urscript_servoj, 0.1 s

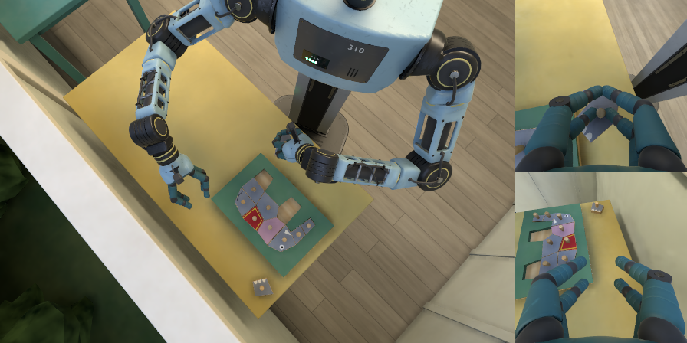R joints 21 53 -19 107 80 -65 59, 527 -212 148, 41 58 -70, 82 -57 0, 38, tips 19 -27 131, 19 27 131, -19 27 131, -19 -27 131. L joints 35 26 -58 118 79 -84 38, 267 -51 104, -39 -54 -75, -81 59 -1, 0, tips 19 7 129, 19 -4 129, -19 -12 130, -19 12 130. Torso joints 681. Base. Camera 571 0 976, -20 -9 -97, -38 92 -1
servoj([0.3735, 0.9216, -0.3339, 1.8748, 1.3983, -1.1424, 1.0349]) # right
rq_move(168) # right
set_thumb([0.019, -0.027, 0.131]) # right
set_index([0.019, 0.027, 0.131]) # right
set_middle([-0.019, 0.027, 0.131]) # right
set_ring([-0.019, -0.027, 0.131]) # right
servoj([0.6039, 0.4617, -1.0200, 2.0618, 1.3832, -1.4713, 0.6551]) # left
rq_move(255) # left
set_thumb([0.019, 0.007, 0.129]) # left
set_index([0.019, -0.004, 0.129]) # left
set_middle([-0.019, -0.012, 0.130]) # left
set_ring([-0.019, 0.012, 0.130]) # left
set_torso([0.681])
set_base([0.000, 0.000, 0.0000])

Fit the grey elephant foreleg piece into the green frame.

rq_move(169) # right
servoj([0.5963, 0.4759, -1.0074, 2.0812, 1.3711, -1.4574, 0.6926]) # left
set_thumb([0.019, 0.000, 0.126]) # left
set_index([0.019, 0.006, 0.124]) # left
set_middle([-0.019, 0.003, 0.124]) # left
set_ring([-0.019, -0.002, 0.124]) # left
